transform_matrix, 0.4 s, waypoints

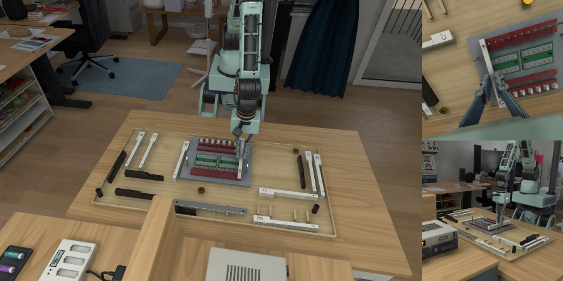R 434 72 67, 0 0 -100, -1 -100 0, 11. Base. Camera 1150 57 779, -73 -10 -68, -14 99 0
matrix: 1.000 -0.010 0.003 0.434 -0.010 -1.000 0.003 0.072 0.003 -0.003 -1.000 0.067; gripper: 0.011
base: 0.000 0.000 0.000

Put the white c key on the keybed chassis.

matrix: 1.000 -0.010 0.003 0.434 -0.010 -1.000 0.003 0.072 0.003 -0.003 -1.000 0.066; gripper: 0.021
